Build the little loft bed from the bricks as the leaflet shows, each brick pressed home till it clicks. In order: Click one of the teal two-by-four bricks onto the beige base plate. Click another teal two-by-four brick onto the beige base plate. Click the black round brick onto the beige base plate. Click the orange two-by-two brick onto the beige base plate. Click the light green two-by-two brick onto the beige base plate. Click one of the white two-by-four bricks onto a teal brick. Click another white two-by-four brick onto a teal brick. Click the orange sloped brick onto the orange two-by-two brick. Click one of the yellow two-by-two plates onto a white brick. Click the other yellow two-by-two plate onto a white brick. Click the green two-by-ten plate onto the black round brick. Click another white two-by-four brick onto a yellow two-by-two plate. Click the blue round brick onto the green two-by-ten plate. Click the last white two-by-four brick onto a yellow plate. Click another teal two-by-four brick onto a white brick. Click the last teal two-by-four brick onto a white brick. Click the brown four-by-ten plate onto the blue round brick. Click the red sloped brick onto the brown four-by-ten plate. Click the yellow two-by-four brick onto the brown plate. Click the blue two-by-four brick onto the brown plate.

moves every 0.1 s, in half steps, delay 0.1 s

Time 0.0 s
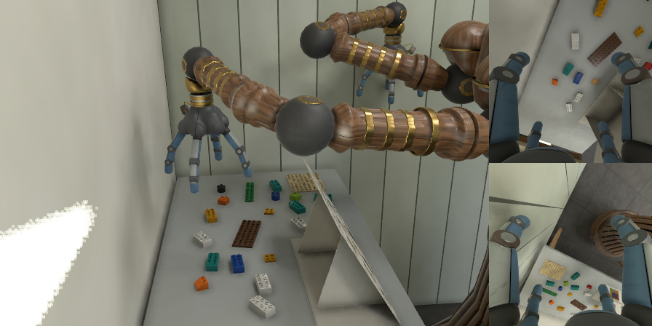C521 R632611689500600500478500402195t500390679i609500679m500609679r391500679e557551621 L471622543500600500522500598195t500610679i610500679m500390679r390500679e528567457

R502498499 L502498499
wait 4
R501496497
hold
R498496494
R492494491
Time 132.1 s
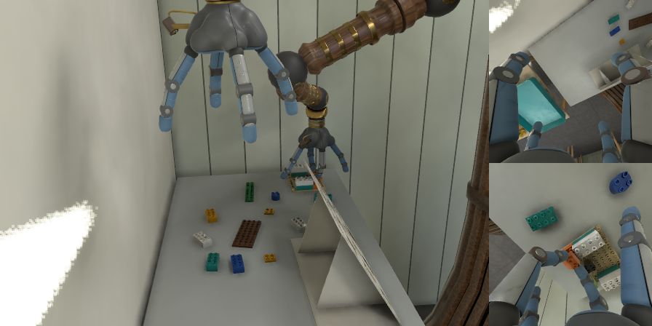C521 R560677660500600499479501598026t500481678i627500672m500526678r384500677e529564572 L493557444500600500471500596195t500610679i610500679m500390679r390500679e585501396

R500514500e507514492
R502508499e507510490
R502506499e502502495
R502504499
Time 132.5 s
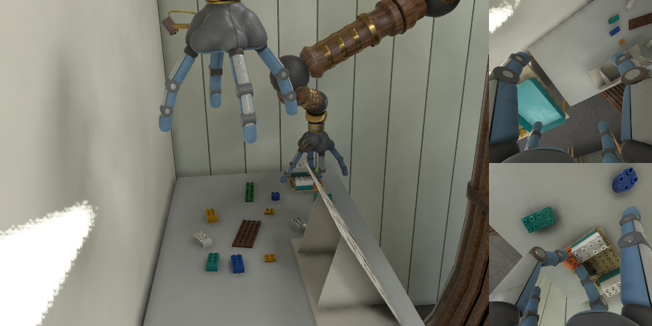C521 R560681660500600499479501598026t500481678i627500672m500526678r384500677e531567572 L493557444500600500471500596195t500610679i610500679m500390679r390500679e585501396

R502504499
R502504499
hold
hold
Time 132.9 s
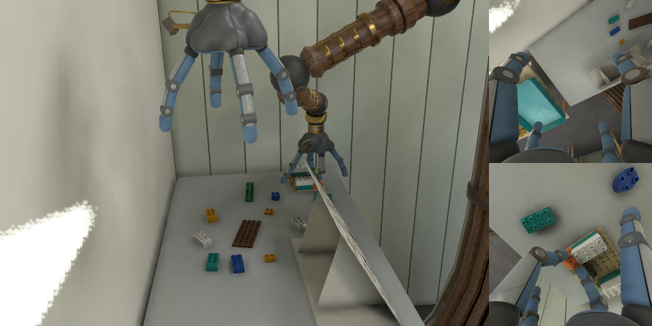C521 R560681660500600499479501598025t500481678i627500672m500526678r384500677e531567572 L493557444500600500471500596195t500610679i610500679m500390679r390500679e585501396

hold
Rt500519489m500470482
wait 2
R502508499
R502514499
R502518499
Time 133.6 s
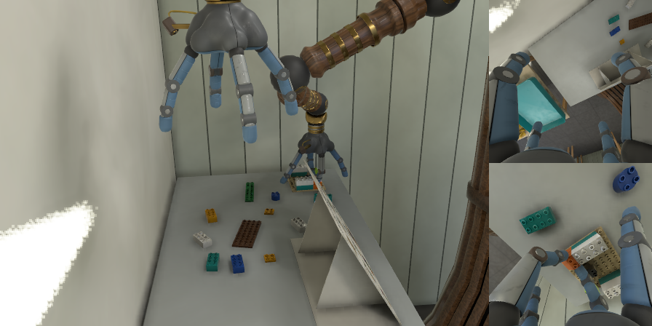C521 R560682660500600499479501598025t500481678i627500672m500526678r384500677e531567572 L493557444500600500471500596195t500610679i610500679m500390679r390500679e585501396

R502520499
R502524499t500520488m500472484
R502528499
hold
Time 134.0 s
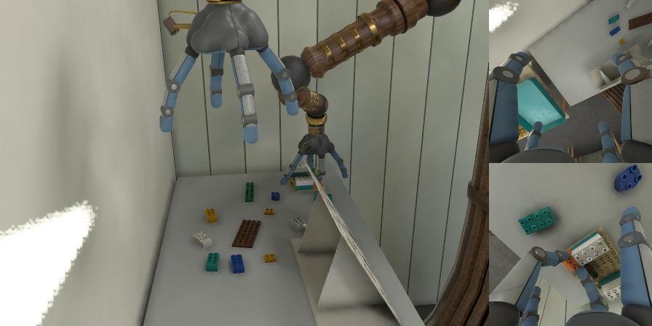C521 R560683660500600500479500598025t500482678i627500672m500526677r384500677e531567573 L494557443500600500471500596195t500610679i610500679m500390679r390500679e585501396

hold
hold
R500514500t500510495i501500499m500485494
R502504499t500501500i501500500m500499500
R503502501t500499500i501500500m500501500
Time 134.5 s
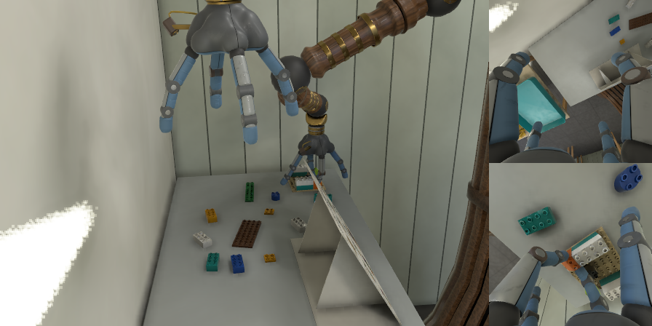C521 R560683660500600500479500598026t500481678i626500673m500527677r384500677e531567572 L493557443500600500471500596195t500610679i610500679m500390679r390500679e585502396

R503502501t500499500
R503494501t500498499m500501499
R502484499t500498499m500502500
R502472499t500489500i508500494m501507501r488500493e498490486
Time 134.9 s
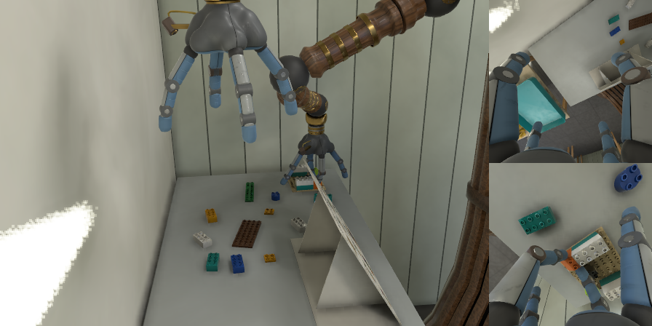C521 R560682660500600499479501598031t500478678i627500673m499529677r384500677e531567573 L493557444500600500471500596195t500610679i610500679m500390679r390500679e585501396

R502462499502500499500i507500495r481500490
R502448499t500492501i513500490r480500488
R502440499m500500501r485500489
R502454499i510500493m500498500r494500495
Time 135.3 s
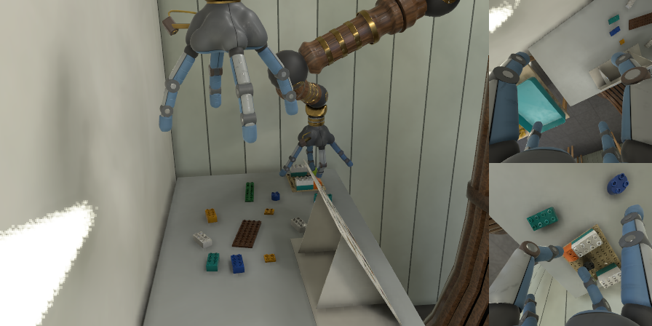C521 R560673660500600500479500598048t500468679i632500669m500535678r365500666e529563570 L493556444500600500471500596195t500610679i610500679m500390679r390500679e585501396

R502474499m500498500r494500495
Ri511500491
Ri507500494
Ri505500495r495500496
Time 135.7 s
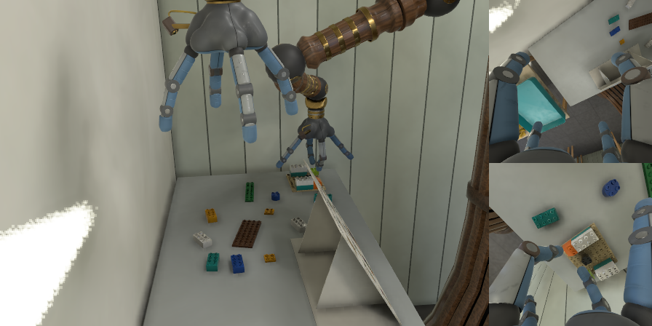C521 R560668660500600500479500598047t500467679i643500661m500534678r363500665e528559570 L493557444500600500471500596195t500610679i610500679m500390679r390500679e585501396

hold
R502504499r495500496
R502508499r495500495
R503506501r496500496
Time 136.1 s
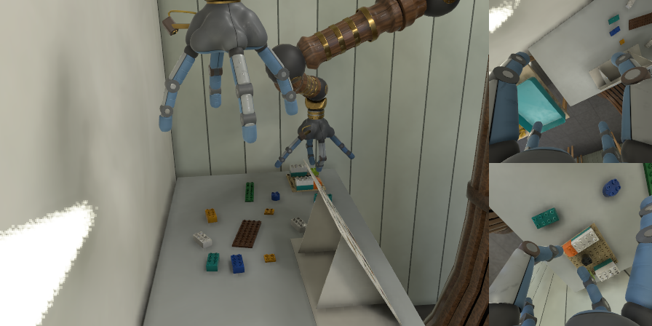C521 R560669660501600500479500598047t500467679i645500658m500534678r358500661e528559570 L493557444500600500471500596195t500610679i610500679m500390679r390500679e585501396

R503504501r496500496
Rr497500497
hold
hold
Rt500496502m500503502r497500497
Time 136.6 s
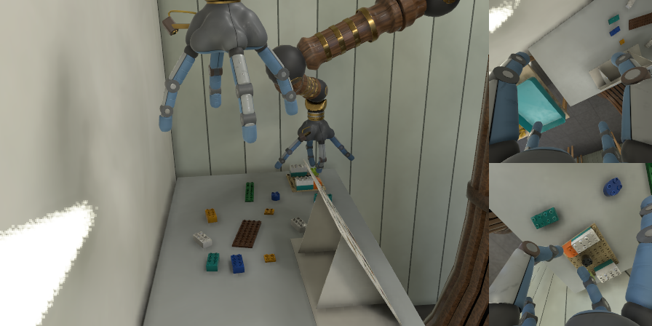C521 R560670660501600500479500598047t500467679i646500657m500534678r360500663e528559570 L493557444500600500471500596195t500610679i610500679m500390679r390500679e585501396

Rt500478506m500522506r497500497
Rt500455506m500547506r497500497
Rt500446502m500562500r497500497
Rt500451495m500554494
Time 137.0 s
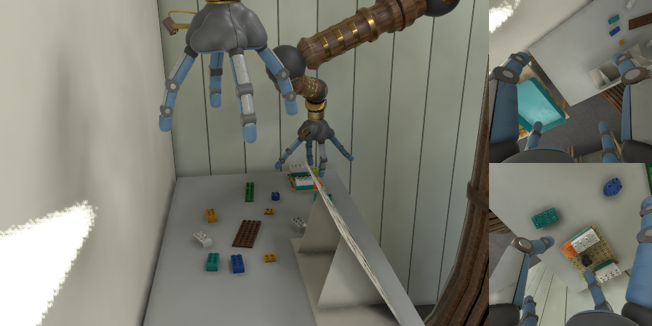C521 R560670660501600500479500598114t500433686i646500657m500566686r362500664e528559570 L493557444500600500471500596195t500610679i610500679m500390679r390500679e585501396

Rt500468493r495500496
hold
Rt500493498r494500495
Rr495500496
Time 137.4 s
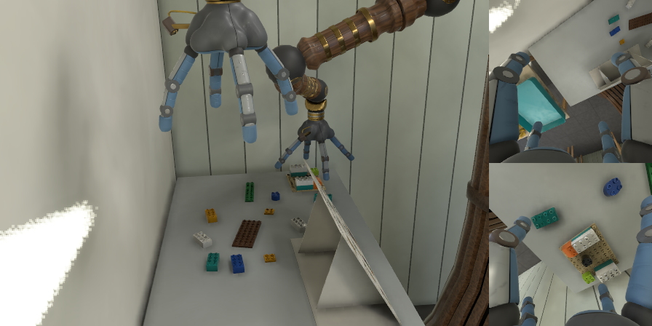C521 R560669660501600500479500598195t500392679i646500657m500609679r359500662e528559570 L493557444500600500471500596195t500610679i610500679m500390679r390500679e585501396

Rr496500496
hold
R502498499t500509500m500494500
Rt500513500m500489500
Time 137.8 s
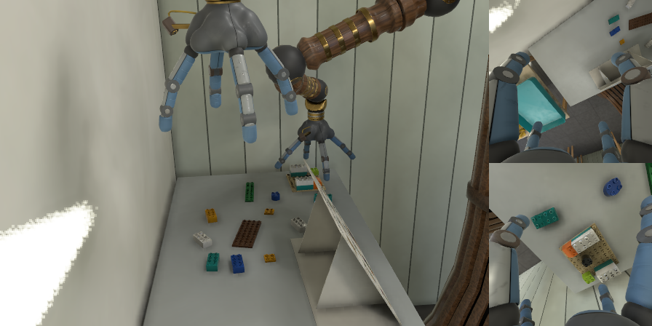C521 R560669660501600500479500598195t500390679i646500657m500609679r355500658e528559570 L493557444500600500471500596195t500610679i610500679m500390679r390500679e585501396

R502496499t500511500m500488500e502504490
Rt500508500m500489500
Rt500505500m500489500
Rt500505500m500489500
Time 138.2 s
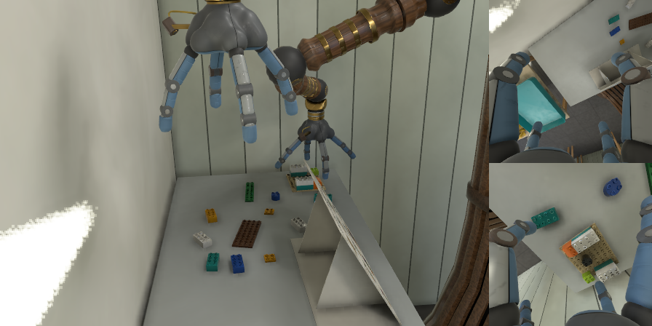C521 R560669660501600500479500598169t500405679i646500657m500594679r354500658e528560570 L493557444500600500471500596195t500610679i610500679m500390679r390500679e585501396

Rt500506500m500489500
Rt500507500m500489500
Rt500508500m500489500
Rt500508500m500489500
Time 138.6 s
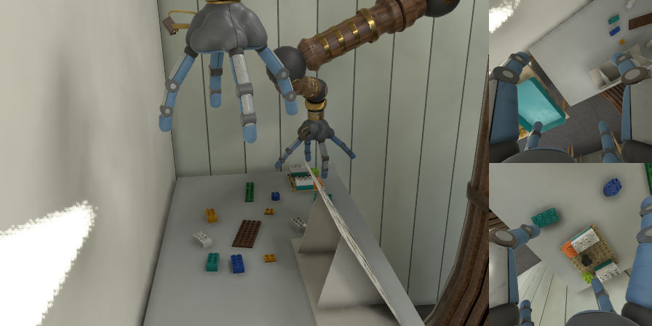C521 R560669660501600500479500598147t500413679i646500657m500580679r354500658e528560570 L493557444500600500471500596195t500610679i610500679m500390679r390500679e585501396

Rt500508500m500488500
Rt500508500m500488500
Rt500508500m500488500
Rt500508500m500488500
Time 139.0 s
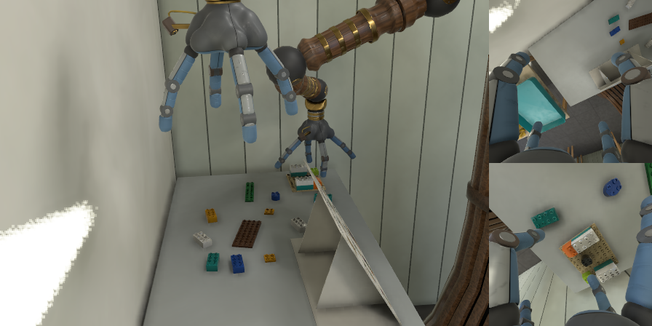C521 R560669660501600500479500598122t500424679i646500657m500565679r354500658e528560570 L493557444500600500471500596195t500610679i610500679m500390679r390500679e585501396

Rt500509500m500488500
Rt500511500m500487500
Rt500512500m500487497
Rt500512500m500487492
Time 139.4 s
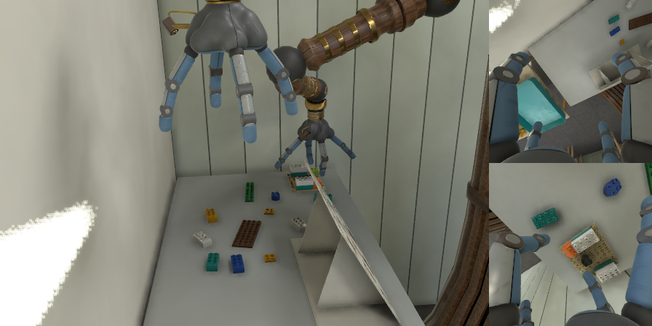C521 R560669660501600500479500598095t500436679i646500657m500550679r354500658e528560570 L493557444500600500471500596195t500610679i610500679m500390679r390500679e585501396

Rt500513500m500489489
Rt500513498m500489487
Rt500513492m500496493
Rt500512488m500496495
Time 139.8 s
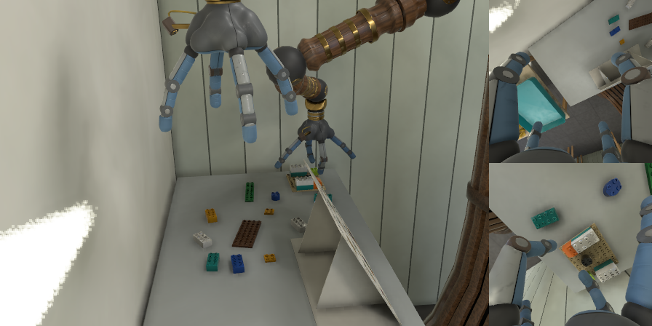C521 R560669660501600500479500598062t500453678i646500657m500535665r354500658e528560570 L493557444500600500471500596195t500610679i610500679m500390679r390500679e585501396

Rt500510488m500497498
Rt500509494m500497498
Rt500505500i497500503m500491495r504500504
Rt500498501i501500500m500499500r499500500
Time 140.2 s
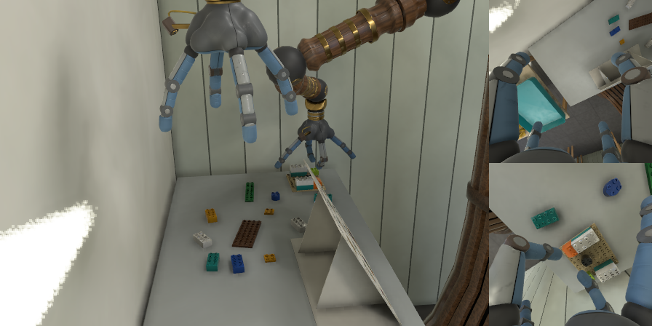C521 R560669660501600500479500598045t500467665i646500657m500531662r355500658e528560570 L493557444500600500471500596195t500610679i610500679m500390679r390500679e585501396

Rt500500497
Rt500502496i501500499
Rt500504497i497500503m500495497r501500500
Rt500500499i499500500m500501501r499500499
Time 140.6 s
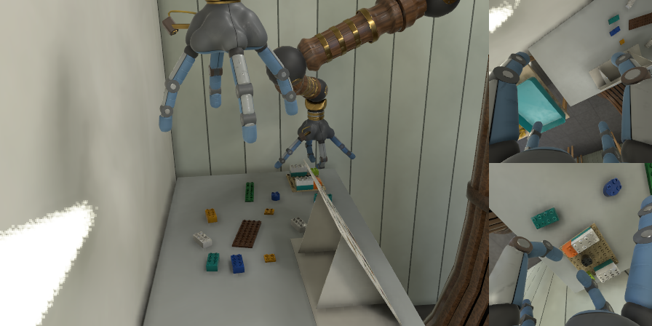C521 R560669660501600500479500598043t500468663i646500658m500530662r355500659e528560570 L493557444500600500471500596195t500610679i610500679m500390679r390500679e585501396

Rt500502498i499500500m500498499
R502496499t500500501i501500499m500503502r497500497
R501494497500498500500t500500501i503500497r496500496
R500492496i503500497r496500496
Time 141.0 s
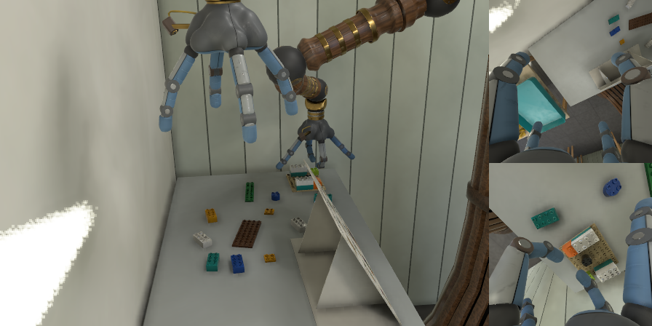C521 R560669660501600500479500598040t500469663i642500661m500529662r358500661e528560569 L493557444500600500471500596195t500610679i610500679m500390679r390500679e585501396

R494492483500494500500i505500496r497500497
R481492463500488500500i503500497
R468496440500480500500m500501500
R456502419500472500500i505500496r497500497e522486404
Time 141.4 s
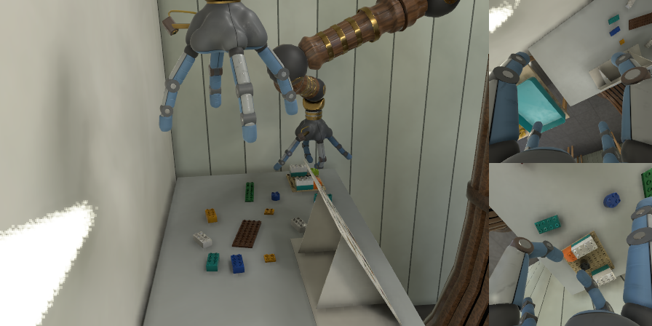C521 R556667654501600500472500596042t500469663i641500662m500531663r359500662e528558564 L493556444500600500471500596195t500610679i610500679m500390679r390500679e585501396

R447506408500468500500i505500496r497500497e531488395
R445508404500468500500r497500497e537486397
R446508406500468500500i503500497r497500497e538484406
R447508408498466501500r497500497e539482412
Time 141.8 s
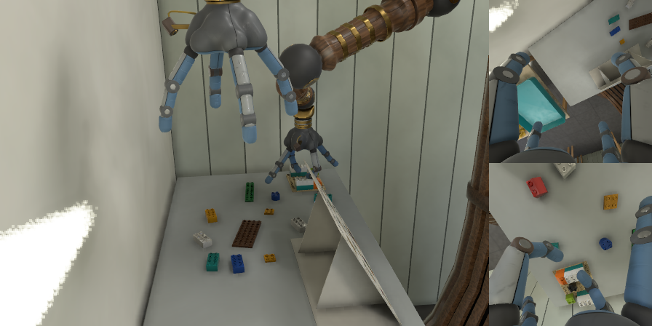C521 R544669634501600500450500587043t500469663i645500659m500531663r361500664e535555543 L493557443500600500471500596195t500610679i610500679m500390679r390500679e585501396

R444508407498466501500e542484419
R444506407500468500500
R446506406500468500500
R445506409498468501500r494500495
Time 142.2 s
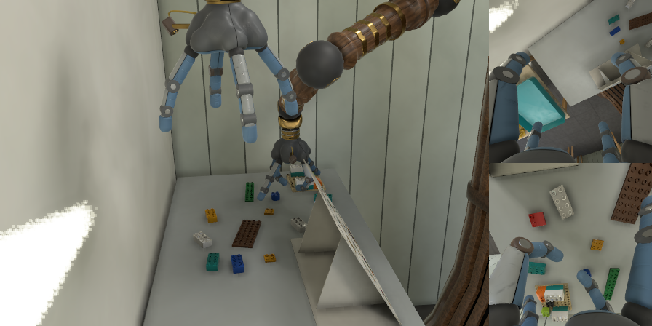C521 R532671613501600501429500571043t500469663i646500657m500531663r363500665e544551524 L493557443500600500471500596195t500610679i610500679m500390679r390500679e585501396

R447506408498468501500e543490445
R447506408498466501500
R450508404498466501500r495500496
R451508404501466502500r495500496
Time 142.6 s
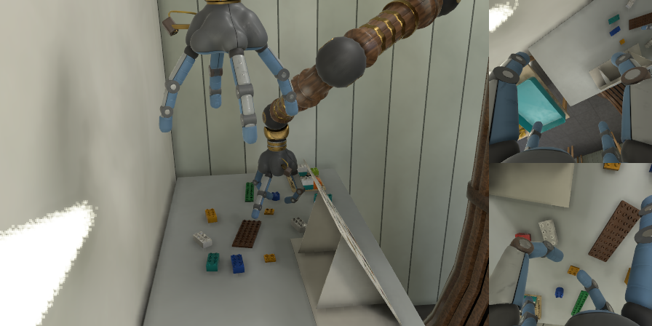C521 R520672592501600500414501551043t500469663i646500657m500531663r360500663e554548512 L493557443500600500471500596195t500610679i610500679m500390679r390500679e585501396

R458510403501466502500r495500496e545500459
R467514399498466501500r496500496e545506464
R477518398498466501500e546506466
R488522398498466501500r497500497e549508467
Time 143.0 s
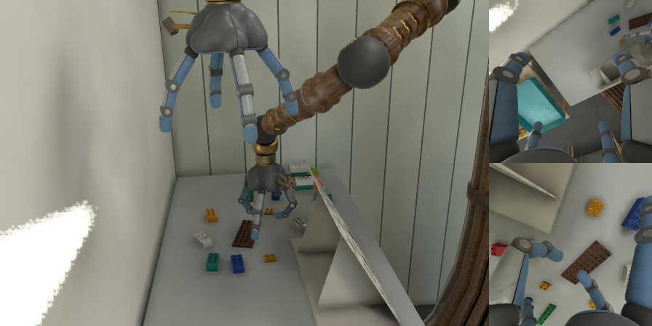C521 R511675569501600501404500526043t500469663i646500657m500531663r357500660e564547502 L493557443500600500471500596195t500610679i610500679m500390679r390500679e585501396

R498528400498468501500e548514471
R505534405500470500500r495500496e546518476
R507532429498478501500e535520486
R506524464498488501500r498500498e516518497
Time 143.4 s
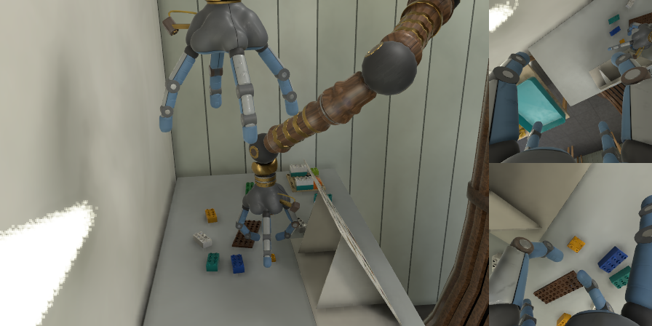C521 R510682547501600501400501502043t500469663i646500657m500531663r355500658e575550495 L493557443500600500471500596195t500610679i610500679m500390679r390500679e585501396

R504514489e501508502
R503508497e497506503
R502504499498500501500
R501502502
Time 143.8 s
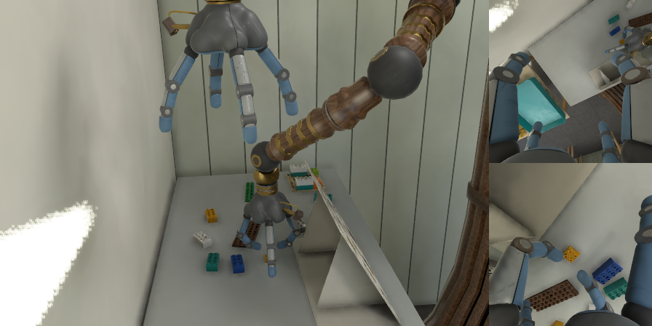C521 R511685544501600501400501499043t500469663i646500657m500531663r354500657e578552494 L493557443500600500471500596195t500610679i610500679m500390679r390500679e585501396

hold
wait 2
R502500504
hold
hold
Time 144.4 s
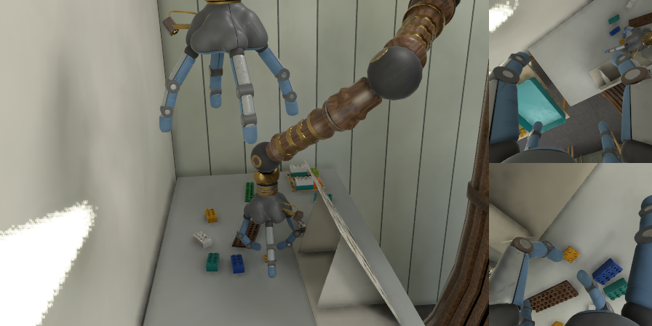C521 R511686544500600500400500499043t500469663i646500657m500531663r354500657e578552494 L493557443500600500471500596195t500610679i610500679m500390679r390500679e585501396

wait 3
R502498504
hold
R502500504
hold
hold
R503504501
R502512499
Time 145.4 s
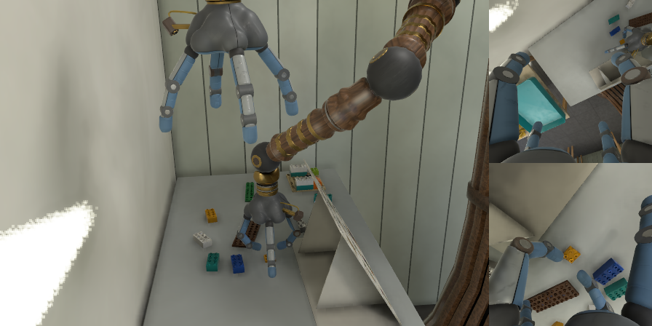C521 R511686544500600500400500499043t500469663i646500657m500531663r354500657e578552494 L493557443500600500471500596195t500610679i610500679m500390679r390500679e585501396

R502520499
R501524502
R502524504
R501522502
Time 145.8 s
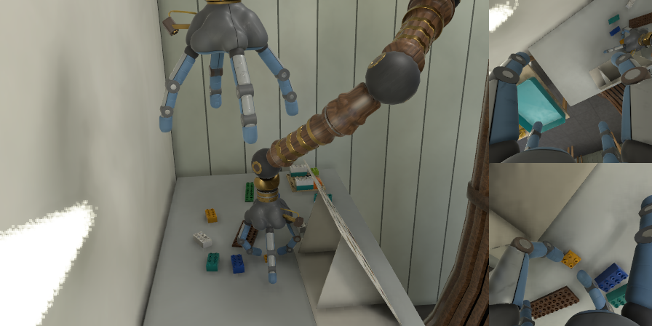C521 R511691544500600500400500499043t500469663i646500657m500531663r354500657e577555496 L493557443500600500471500596195t500610679i610500679m500390679r390500679e585501396

R503518501
R503512501
hold
R501500502
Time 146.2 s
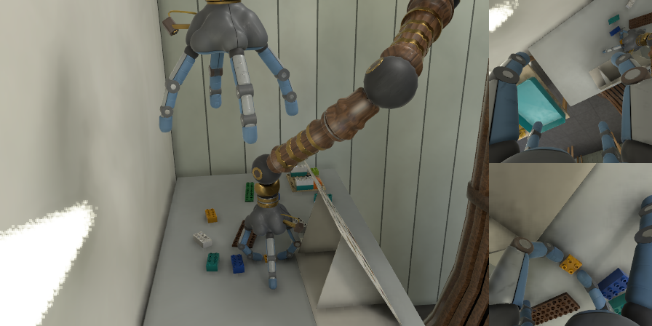C521 R511694544500600500400500499043t500469663i646500657m500531663r354500657e577558497 L493557443500600500471500596195t500610679i610500679m500390679r390500679e585501396

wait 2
Rt500505500m500495500
hold
Rt500505500
Rt500505500m500495500
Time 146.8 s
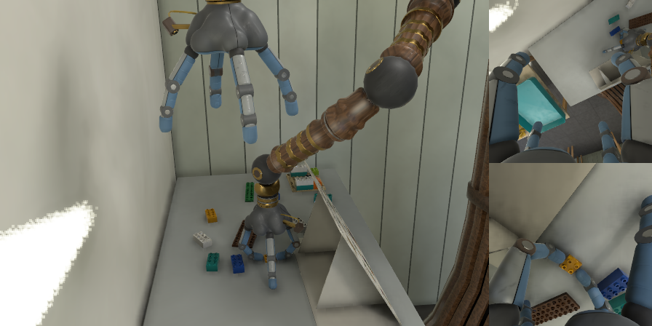C521 R511694544500600500400500499034t500473663i646500657m500527662r354500657e577558497 L493557443500600500471500596195t500610679i610500679m500390679r390500679e585501396

hold
Rt500504500m500496500
Rt500500499m500499499
Rt500502498i497500503m500496497r503500503
R501498502i493500506r507500506
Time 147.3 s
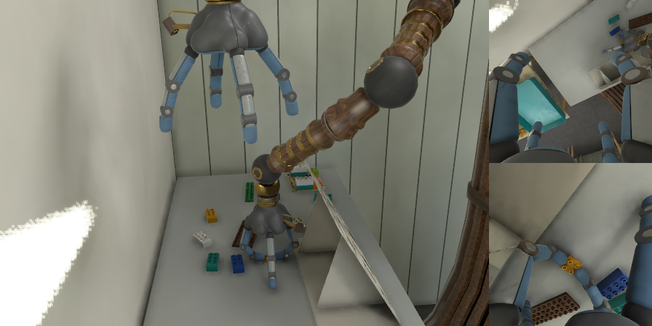C521 R511694544500600500400500499028t500477663i646500657m500524663r354500657e577557497 L493557443500600500471500596195t500610679i610500679m500390679r390500679e585501396

R502490504i493500506m500496498r507500506
R502482504i494500505r506500505
R501480502t500503499i493500505r506500504
R501480502i493500505m500496498r506500504
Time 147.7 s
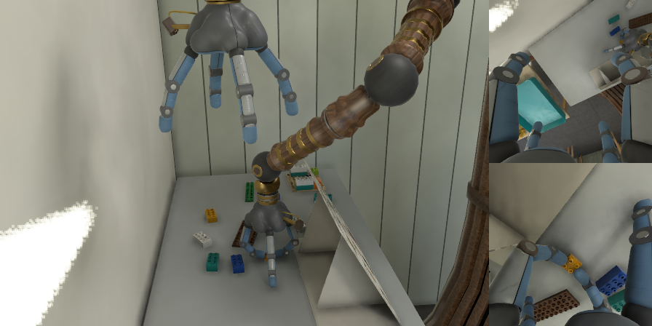C521 R511692544500600500400500499025t500478662i639500664m500523662r362500664e577556496 L493557443500600500471500596195t500610679i610500679m500390679r390500679e585501396

R501478502t500504498i493500505m500495497r507500505
R501482502t500505497i492500505m500493496r508500505
R501490502i492500505r508500505
Ri493500504r508500505
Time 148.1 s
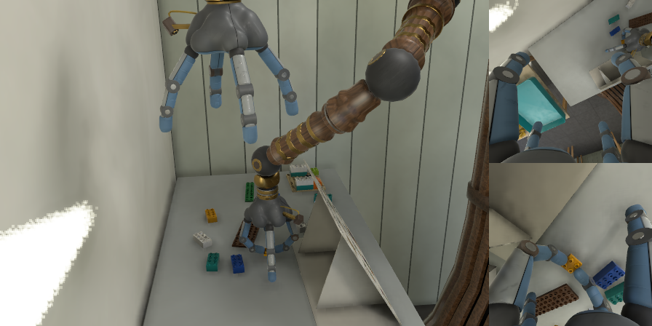C521 R511688544500600500400500499025t500478662i629500671m500523662r371500670e577553495 L493557443500600500471500596195t500610679i610500679m500390679r390500679e585501396

Ri493500504r508500504
Ri494500503r506500503
hold
Ri496500502r505500502
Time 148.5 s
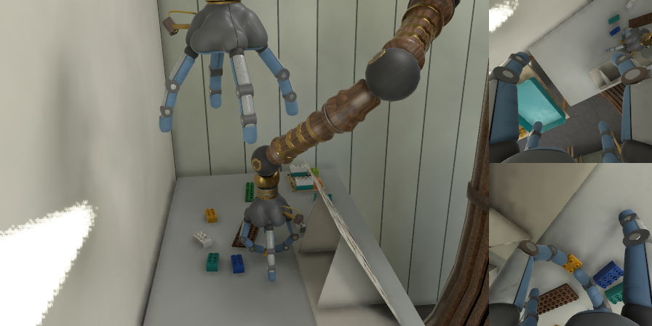C521 R511688544500600500400500499025t500478662i620500675m500523662r380500675e577553495 L493557443500600500471500596195t500610679i610500679m500390679r390500679e585501396

R503496501t500508495i498500500m500488493r501500500
R503492501t500509494i501500499m500487492r499500499
R502488504500498500500i503500498m500485491r496500498
R500488504t500510493m500484490
R499488507m500484489e501506502
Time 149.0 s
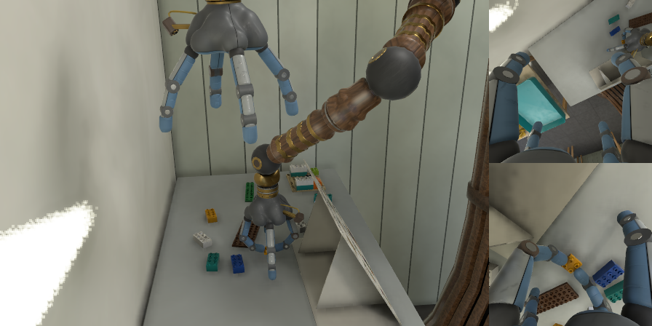C521 R511687544500600500400500499025t500479663i620500675m500523663r380500675e577552495 L493557443500600500471500596195t500610679i610500679m500390679r390500679e585501396

R499486512500498500500t500511492m500483488e499506503
R495482528500490500500t500512492i499500501m500482488r501500500e486502508
R488476556500480500500t500512491m500481487r502500501e473508519
R484474584500472500500t500513491i498500501m500480486r502500501
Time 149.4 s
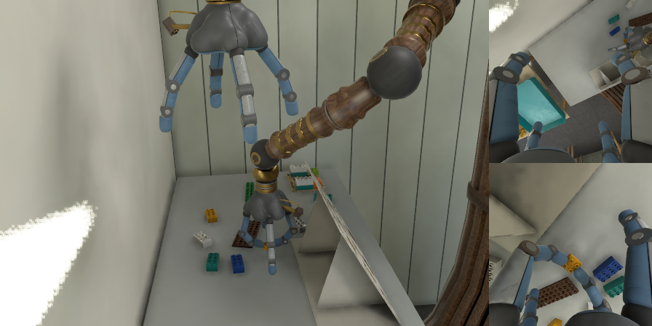C521 R510684547500600501400500495025t500479663i621500674m500523663r379500674e577552495 L493557443500600500471500596195t500610679i610500679m500390679r390500679e585501396

R486478599500468500500t500513490i497500501m500480485r502500501
R490480603498466501500i497500501r503500501
R497482603498464501500e464534541
R507484602500464500500i498500501r502500501e472540539
